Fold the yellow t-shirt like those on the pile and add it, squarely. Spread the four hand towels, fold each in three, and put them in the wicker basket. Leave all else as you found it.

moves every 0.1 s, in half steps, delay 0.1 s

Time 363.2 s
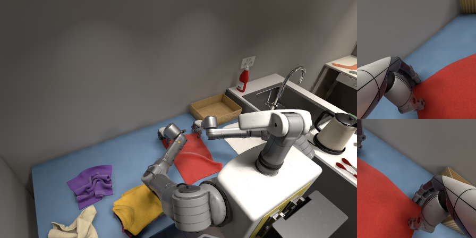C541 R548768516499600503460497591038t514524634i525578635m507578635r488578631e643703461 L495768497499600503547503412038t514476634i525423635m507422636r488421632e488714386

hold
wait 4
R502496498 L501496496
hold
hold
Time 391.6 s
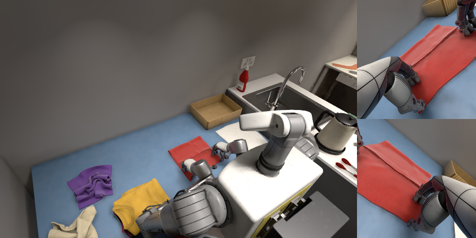C541 R579768466498600502443497582043t514521634i525581635m507581635r488581632e682705436 L535768434499600503543503410043t514478634i525420635m506419635r488419631e485737347

hold
R497500496 L498500498
R497502496 L498502498
R500504498 L500504498
R500504498 L500504498
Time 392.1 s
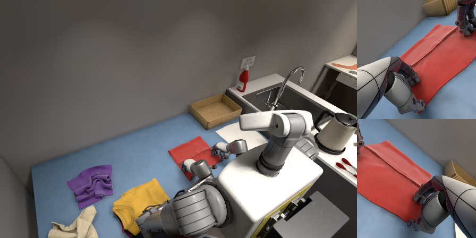C541 R579768465498600502443497582043t514521634i525581635m507581635r488581632e682706435 L534768434499600503543503410043t514478634i525420635m506419635r488419631e485737347

R500504498 L500504498
R500506498t500501500i500499500m500498500r500498500 L500504498t500498500i500501500m500502500r500502500
R500506500t500504500i500498500m500499500r500496500 Lt500495499m500501500r500504500
R498506500t501514498i499493499m500496499r500495500 L498504500t501487497i500506499m500503499r500506500
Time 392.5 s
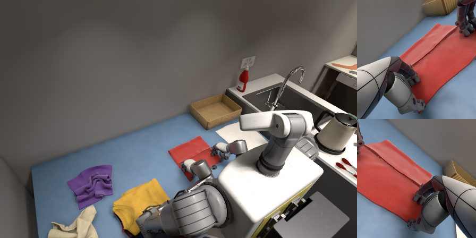C541 R579769466498600502443497582043t514521634i525580635m507580635r488580632e682706435 L535769434499600503543503410042t514478634i525420635m506420635r488420631e486737347

R498506502t502524495i499488498m500494499 L496504503t502479495i499511498m500505498
R498506502t502525493i499487497m500492498r500497500 L496502503t502476493i499513497m500507498
R498502502t501518495i499488498m500493499r500496500 L496502503t501482495i499511498m500507499r500502500
R498502500t500510497i500491498m500494499r500495500 Lt500489497i499508499m500506500r500503500
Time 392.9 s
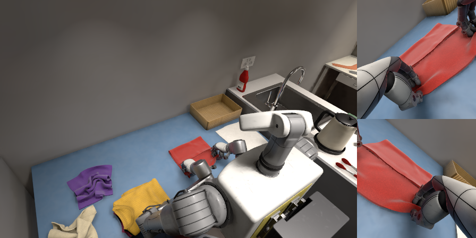C541 R578770466498600502443497582011t518544629i524569633m507573633r488575632e681706435 L534769435499600503543503410012t518456629i524431633m506426633r488425631e486737347

Rt499506499i500492499m500495500r500495500 L498500500t499494499i500506499m500505500r500505500
R498502500t499506498i500492498m500495500r500495500 L498502500t499494499i500507499m500505500r500505500
Rt499507498i499492498m500495500r500496500 L498502502t499493498i500508498m500505499r500505500
R498502500t499508497i499491497m499495499r500496500 L498504502t499492498i499508498m500505499r500504500
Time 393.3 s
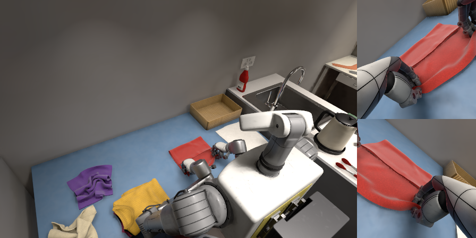C541 R578770467498600502443497582004t518547629i524566633m507568633r488569632e681706436 L534770435499600503543503410003t519452629i524434633m506431634r488430631e485736348

R496504501t500509497i499491498m499495499r500497500 L496504503t500491497i499509498m500505499r500504500
R496504503t500509497 Lt500491496m500505499
Rt500510496i499490497m500496499r500498500 L496504503t500490496i499510497m500505499r500502500
R498504502t500511496i499490497m500495499r500498500 L496504503t500489496i499510497m500505499r500502500
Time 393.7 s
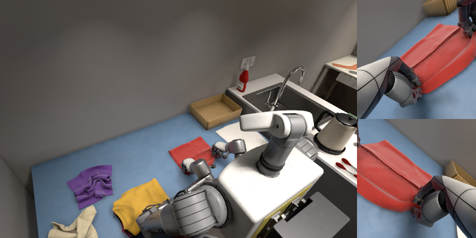C541 R577769467498600502443497582003t518546630i524565634m506565634r488565632e680707436 L534769436499600503543503410002t518452630i524435634m507434634r488435631e485736348

R496504503t500512496 L496504503t500489496m500505499
R497504505t500512496i499489497 L496504503t500489496i499511497r500502500
Rt500512495r500499500 L496504503t500488495i499511496m500505498
R498504502t500513495i499488496m500495498r500498500 Lt500487495i499512496
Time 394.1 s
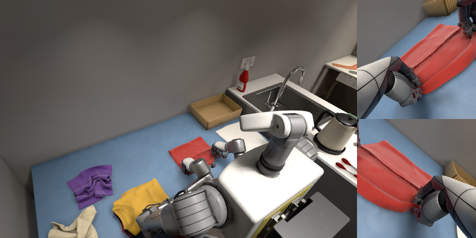C541 R577769468498600502443497582002t518546630i524565635m506565634r488563632e680707437 L533769437499600503543503410001t518452630i524435635m507435634r488437631e485736349

Rt500513495 L498504500t500487495m499505498r500501500
Rt500513495 Lt500487495
R500502500t500514495i499488496m500494498 Lt500487495
Rt500514495 Lt500487495
Rt500514495r500499500 Lt500487495
R500504498t501514494i499487495 Lt500487495m500506499r500501500
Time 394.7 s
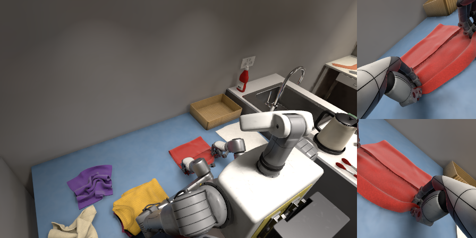C541 R576769469498600502443497582002t518547631i524565635m507564634r488561632e679707437 L533769437499600503543503410001t518452630i524435635m506435634r488438631e485736349

Rt501514494m500493498 Lt500487494m500506498
Rt501514494r500499500 Lt500487494i499513495
Rt501514494 Lt501486494
Rt501515494 Lt501486494
R500502498t501515494i498486495 L497502496t500486494
R498492498t501515494 L498492498498500500500t500486494
R496480501498500498500t501515494m499493497 L496480501496500499500t500486494
R495470505495500497500t501515494r500499500 L495470505493500497500t500487494
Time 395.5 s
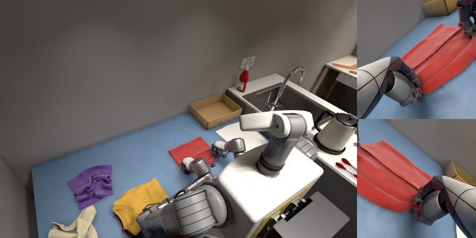C541 R576769469498600502443497582002t518547631i524565635m507564635r489560632e679706437 L533769438499600503543503410000t518452630i524435635m506436634r488439631e485736349

R493464509493500495500t501515493 L491466509493500497500t500486494
R490464514493500495500t501516493m500492497 L488466516493500497500t501486494
R485468519495498495500t501516493 L485468521493500497500t501486494
R483472523495498495500t501516493 L484472525493500497500t501486494r500501500
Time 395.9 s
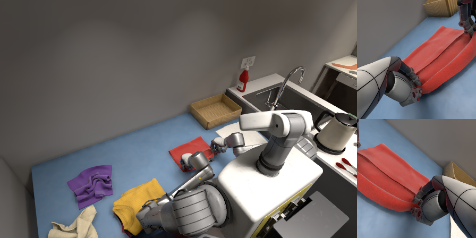C541 R575762471501600498443502582002t518547631i524565635m506564635r489559632e678702442 L531762440501600498543498410000t518452630i525435635m506436634r488439631e485734353

R484476525495500495500t501516493i498485495 L482478527494498499500t501486494e491482534
R482480525495500497500t501516493 L480482529496498499500t501486494m500506498
R480484525495500497500t501516493 L478484530495498497500t501486494i498514495
R480488525495500497500t501517493r500499500 L478486530495500497500t501486494
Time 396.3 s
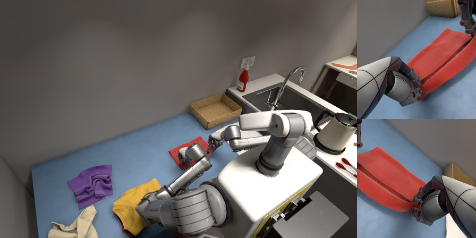C541 R572758476504600494443507582002t518546631i524565635m507564635r489559631e673699449 L528758446503600493544493411000t518452631i525435635m506436634r488440631e484731360

R480490527495500497500t501517493 L478490530496500499500t501486494
R480494527495498497500t501517493e472486527 L478494530496498499500t501486494
R480496529495498497500t501517493 L479498532495498497500t501486494
R480500527495500497500t501517493m499492497 L479502532495498497500t501485494
